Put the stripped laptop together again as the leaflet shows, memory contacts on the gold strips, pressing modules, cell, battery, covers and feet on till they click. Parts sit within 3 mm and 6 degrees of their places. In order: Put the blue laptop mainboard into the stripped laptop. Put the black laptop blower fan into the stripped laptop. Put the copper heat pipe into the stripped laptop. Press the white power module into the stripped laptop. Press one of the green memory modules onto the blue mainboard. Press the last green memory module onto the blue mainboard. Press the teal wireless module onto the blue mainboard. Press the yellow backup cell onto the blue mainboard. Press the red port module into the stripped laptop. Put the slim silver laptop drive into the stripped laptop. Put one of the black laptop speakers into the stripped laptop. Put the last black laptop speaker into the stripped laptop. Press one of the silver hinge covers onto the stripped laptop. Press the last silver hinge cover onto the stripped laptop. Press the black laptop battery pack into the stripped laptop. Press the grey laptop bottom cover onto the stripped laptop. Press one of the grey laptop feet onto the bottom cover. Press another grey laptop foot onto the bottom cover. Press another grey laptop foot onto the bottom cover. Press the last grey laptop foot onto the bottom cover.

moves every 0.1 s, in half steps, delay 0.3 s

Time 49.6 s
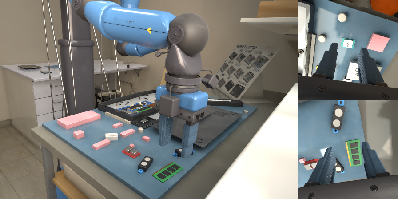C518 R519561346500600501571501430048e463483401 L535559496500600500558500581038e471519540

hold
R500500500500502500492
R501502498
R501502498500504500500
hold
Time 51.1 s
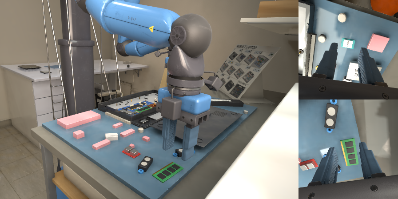C518 R519561345500600500569500428040e464480399 L535559496500600500558500581038e471520540

R500522500e500526500 L500522500e500524500
hold
hold
hold
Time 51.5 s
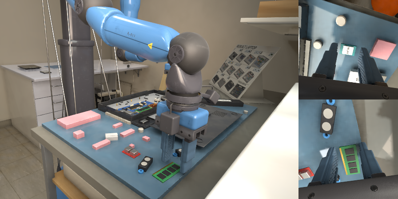C518 R519569345500600500569500428040e464488399 L535567496500600500558500581038e471527540

hold
R500500500500500500460
hold
hold
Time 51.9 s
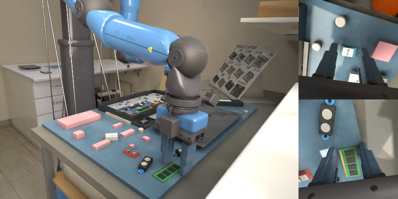C518 R519570345500600500569500428040e464489399 L535568496500600500558500581038e471529540

hold
hold
hold
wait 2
R500496500e500496500 L500496500
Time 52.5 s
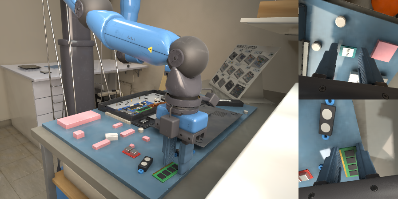C518 R519570345500600500569500428029e464489399 L535568496500600500558500581038e471529540

R500484500e500482500 L500484500e500484500
R500468500e500468500 L500468500e500468500
R500458500e500460500 L500460500e500460500
R498462501e500460500 L499464502e500460500
R499474502e500472500 L498476501e500472500
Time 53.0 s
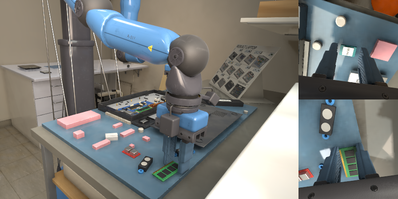C518 R519569345500600500569500428029e464488399 L535566496500600500558500581038e471527540

hold
R500500500 L500498500
hold
hold
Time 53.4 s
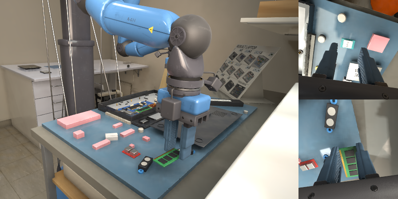C518 R519561345500600500569500428029e464480399 L535559496500600500558500581038e471519540

hold
R498498506500494500500
R496498513500486500500
R488498532500464500500
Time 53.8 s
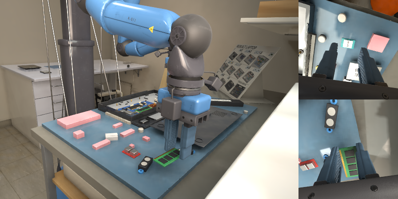C518 R519561345500600500569500428029e464480399 L535559496500600500558500581038e471519540

R480500552500440500500
R474500572500420500500
R470498583500408500500
R467500586500402500500
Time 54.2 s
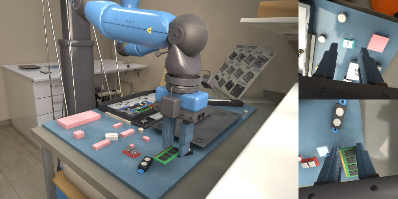C518 R518561348500600500579500438029e461487403 L535559496500600500558500581038e471519540

R469502589502400501500
R469502587501402502500
R469500587499402502500
R469500587500402500500
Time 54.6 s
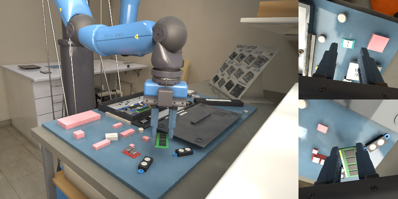C518 R511561365501600499600499499029e450504418 L535559496500600500558500581038e471519540

R469500587502402501500
R469500587502402501500
R468500584500402500500
R468500584500402500500
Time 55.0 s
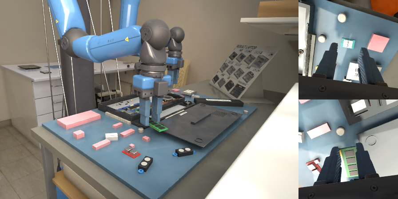C518 R504561384501600499574500567029e440513431 L535559496500600500558500581038e471519540

R470502585501402502500
R470502585501402502500
R470500583500406500500
R473500573500416500500
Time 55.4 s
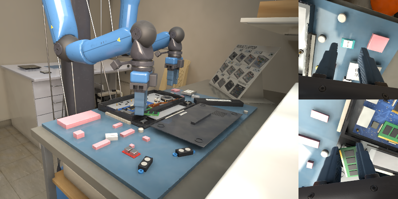C518 R497561402501600499509501600029e429518442 L535559496500600500558500581038e471519540

R477500562502430501500
R484500539502454501500
R492500519502476501500
R498500506502490501500
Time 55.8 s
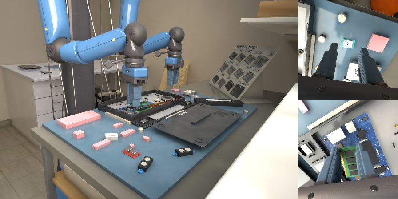C518 R491561420500600499442501582029e418520449 L535559496500600500558500581038e471519540

hold
hold
hold
R499500502 L501500498500500500486
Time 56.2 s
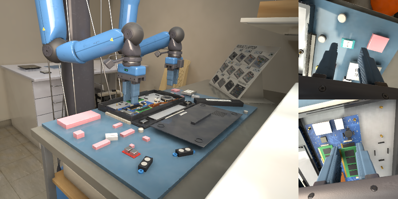C518 R488561426500600500425500566029e415520451 L535559496500600500558500581038e471519540

R499504502
R499510502 L502502499
R500514500 L502504499
R500514500 L502514499
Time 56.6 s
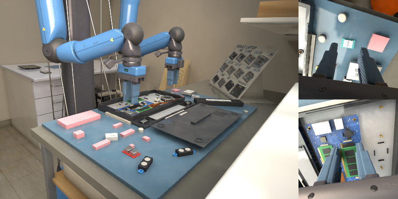C518 R488561426500600500425500566029e415520451 L535559496500600500558500581038e471519540

R500512500 L501522498
R499512502 L500532500
R498512501 L499536502
R498512499 L499534502
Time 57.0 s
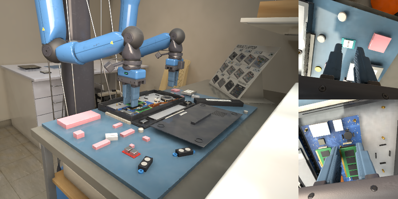C518 R488564426500600500425500566029e414520451 L535561495500600500558500581024e472519540

R501512498 L500526500
R500514500 L501516498
R500516500500500500500 L501508498
R500510500
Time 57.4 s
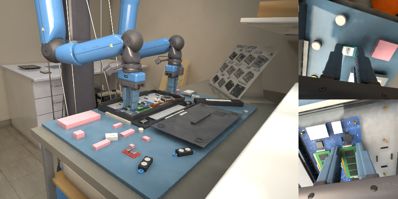C518 R488566426500600500425500566029e413520451 L535568495500600500558500581024e470519541

R500502500
R500500500
hold
hold
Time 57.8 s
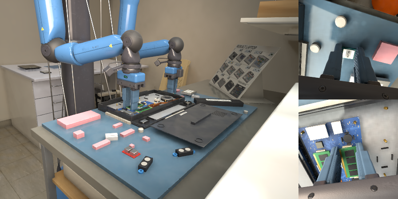C518 R488567426500600500425500566029e413520451 L535570495500600500558500581024e470519541

R500500500500500500510 L500502500500498500476
R500500500500500500507
hold
hold
hold
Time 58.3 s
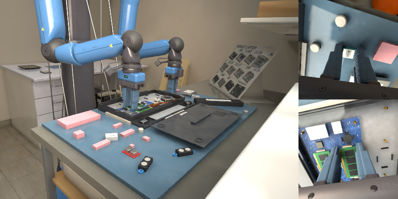C518 R488567426500600500425500566029e413520451 L535570495500600500558500582024e470519541

hold
L500500500
R501492498 L500490500500502500500
R502484494500500500514 L497478495500506500500
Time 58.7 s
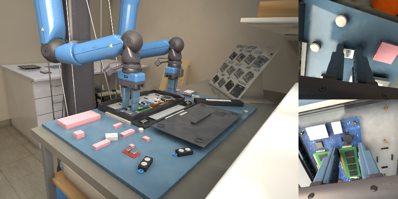C518 R488567426500600500425500566036e413520451 L535570495500600500557500582019e470519541

R501474477 L484462478500520500500
R499470454 L470452455500540500500
R501478421 L451466427499566502500
R503492394500498500500 L436486403499586502500
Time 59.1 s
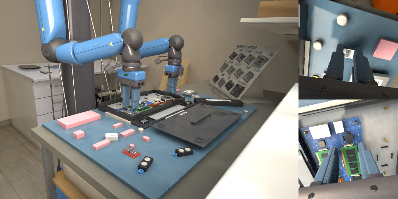C518 R488564425500600500425500566036e414520451 L535567494500600500561500580019e471519541

R502500377 L426498392499596502500
R502500371500498500500 L422500386499602502500
R500500368 L422500384499604502500
R500500368 L423500389499600502500
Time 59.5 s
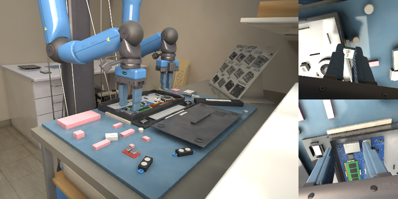C518 R489561406500600500424500565050e420520447 L523560477501600500593499537019e476520540

R500498370498498501500 L430500399499590502500
R501498373 L441500413498578501500
R501500387 L461500442498554501500
R501500408 L480500471499528502500
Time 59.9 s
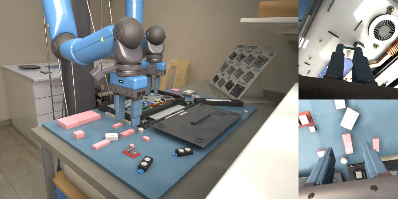C518 R489561378500600501424500565050e431516434 L507561453500600501593500464019e484520529

R502498440498498499500
R502496471 L498498499
R501498490
hold
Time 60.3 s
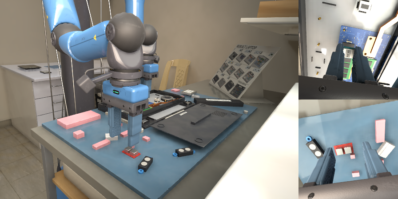C518 R490561355500600501423499564050e439509418 L500561441500600500576500434019e485519518

L500500500500502500500
hold
hold
L500502500
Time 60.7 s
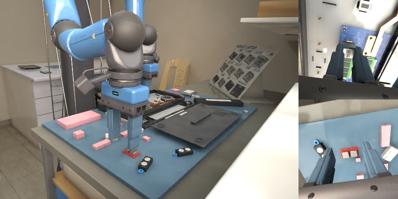C518 R490561352500600500423500563050e440507415 L500560442500600500575500434019e485519518

L498504499
L498510499
L500514500
L500514500
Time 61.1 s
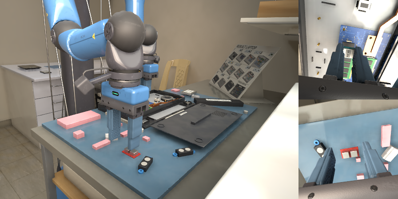C518 R490561352500600500423500563050e440507415 L500561442500600500575501434019e485519518

L500512500
L500512500
L500512500
L500512500
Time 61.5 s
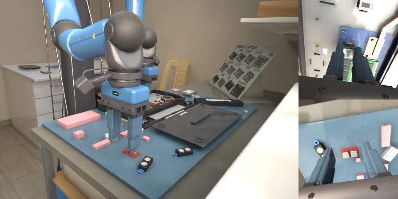C518 R490561352500600500423500563050e440507415 L500564441500600500575501434019e485519518

L500512500
L500516500
L500520500
L500512500500500500500
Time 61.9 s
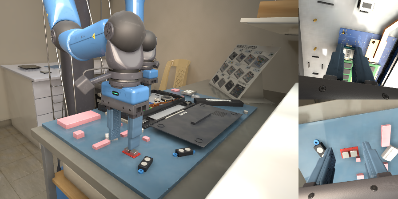C518 R490561353500600500423500563050e440507415 L500566441500600500575500434019e485519519

L500504500
hold
hold
hold
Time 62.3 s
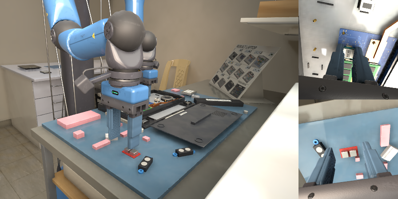C518 R490561353500600500423500563050e440507415 L500566441500600500575500434019e485519519

L500500500
hold
hold
hold
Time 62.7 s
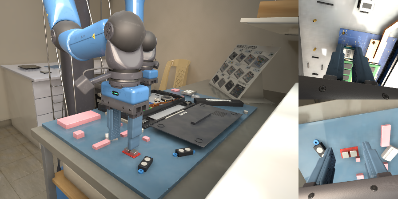C518 R490561353500600500423500563050e440507415 L500566441500600500575500434019e485519519

hold
hold
hold
hold
L500500500500500500510
L500500500500500500507
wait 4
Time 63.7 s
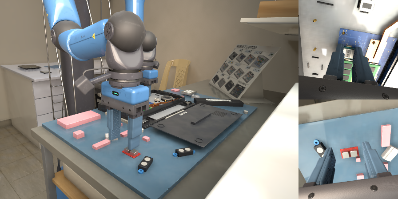C518 R490561352500600500423500563050e440507415 L500566441500600500575500434019e485519519

hold
L500496500
L500492500500500500508
L510484507
L524474516
L547478531
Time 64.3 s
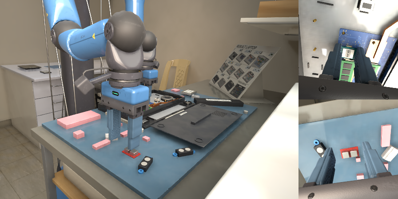C518 R490561352500600500423500563050e440507415 L500566441500600500575500434026e485519519

L571490547
L589498558
L598498563
L600500564
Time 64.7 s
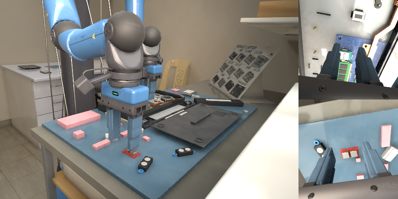C518 R490561352500600500423500563050e440507415 L505562445500600500575500434034e486520521

L600500564
L591500559
L577500549
L555500533
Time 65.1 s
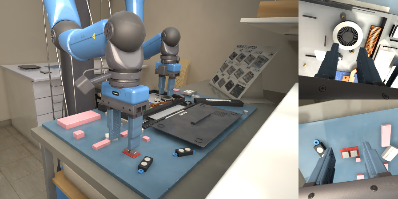C518 R490561353500600500423500563050e440507415 L526561459499600500575500434034e487520526

L530498518
L512498508
hold
L500500500
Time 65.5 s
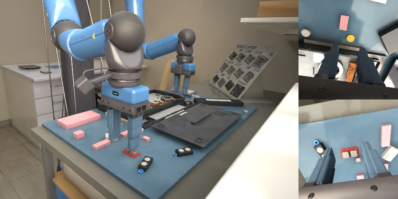C518 R490561352500600500423500563050e440507415 L542561469499600500575500434034e489520526

hold
hold
L500500500500500500488
L499500502
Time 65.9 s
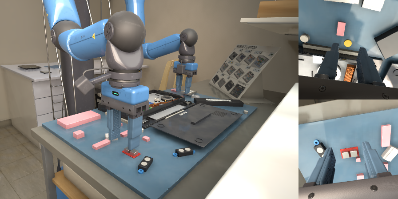C518 R490561352500600500423500563050e440507415 L544561470500600500575500434034e489520526

L498502501
L498508501
L499518502
L500528500
L500532500
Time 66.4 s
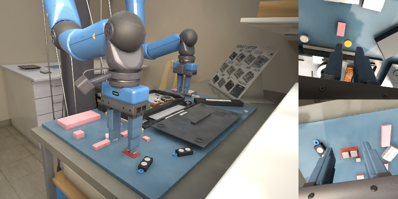C518 R490561352500600500423500563050e440507415 L543561470500600500575500434022e489520526

L500530500
L500520500
L500512500
hold
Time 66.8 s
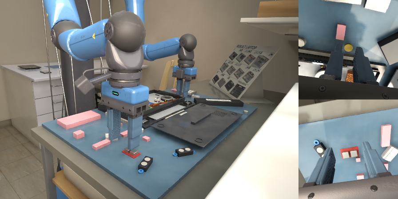C518 R490561352500600500423500563050e440507415 L543567470500600500575500434022e488520527

hold
hold
L500500500501500498497
L500500500501500498496
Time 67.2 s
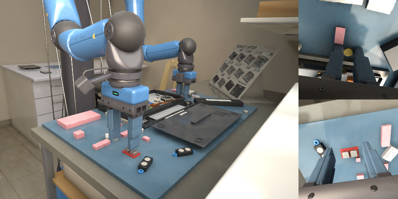C518 R490561352500600500423500563050e440507415 L543570470500600500575500434022e488520527

hold
L499498502500498500497
hold
L500500500500500500497
L500500500
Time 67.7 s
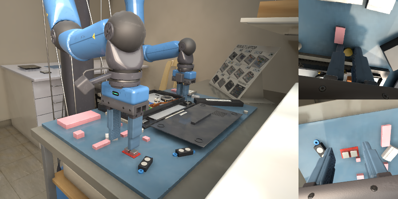C518 R490561352500600500423500563050e440507415 L543570470501600500575500434018e488520527

hold
L500494500500500500496
L500484500500500500508
L496468499
L491456495
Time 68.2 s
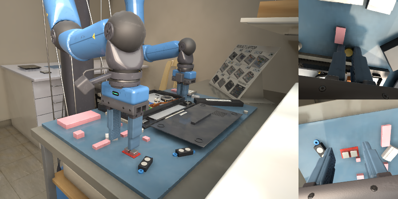C518 R490561352500600500423500563050e440507415 L543570471500600500575500434015e488520527

L475460480499496502500
L453478463499494502500
L431492445500492500500
L412498431500490500500
